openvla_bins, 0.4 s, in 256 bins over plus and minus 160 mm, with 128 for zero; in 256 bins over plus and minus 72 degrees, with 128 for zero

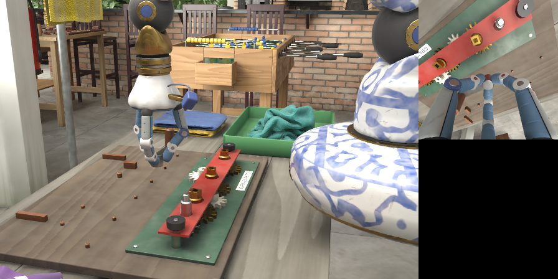R -93 29 805, 1 95 30, -97 8 -25, 16, tips 0 -15 146, 12 7 146, -16 9 146. Base. Camera 397, 0 -95 -30

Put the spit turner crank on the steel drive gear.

160 144 80 127 128 129 1 128 128 128 128 128 128 128 128 128 128 128 128
